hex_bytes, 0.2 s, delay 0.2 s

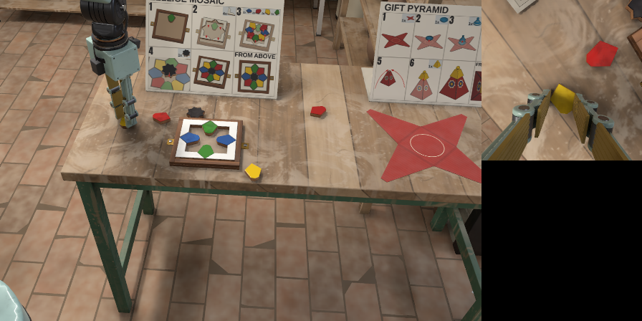R -314 874 1063, 0 100 0, 69 0 -72, 40. Base. Camera 909, 2 70 71, 100 -3 0

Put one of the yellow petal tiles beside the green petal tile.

8378796F48008018B5D26800800800
